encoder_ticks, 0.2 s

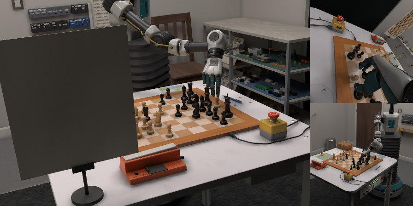R joints 53 2 46 -35 -86 76, 634 -351 86, 0 0 -100, 21 -98 0, 44, tips 15 17 124, 23 76 125, 6 77 125, -10 40 66, -21 39 59. Torso joints 306. Base. Camera 1220 -1781 591, -50 80 -33, 86 51 -7
2647,2070,2568,1651,1075,2917,44,15,17,124,23,76,125,6,77,125,-10,40,66,-21,39,59,306,0,0,2048

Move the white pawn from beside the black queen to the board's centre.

2645,2069,2541,1648,1098,2935,35,15,22,124,23,72,125,6,73,125,-10,40,66,-21,40,59,306,0,0,2048
